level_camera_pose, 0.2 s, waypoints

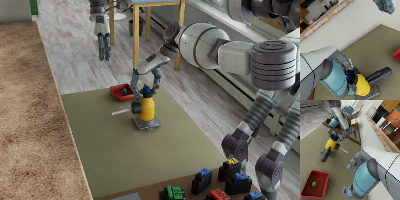R -183 601 1440, 1 100 -6, 15 -6 -99, 55, tips 21 20 153, 34 96 155, 9 96 155. L 5 665 1220, 1 100 -1, 93 -1 36, 41, tips 21 -25 153, 30 -88 155, 6 -86 154. Base. Camera 813, 2 50 87, 100 -3 0
R454650610501600494515494401055t500500500i500500500m500500500 L501666555501600499593499536041t500500500i500500500m500500500 B500500500

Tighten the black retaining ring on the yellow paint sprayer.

L501666555500600500600500497026t504464490i500523494m501514496
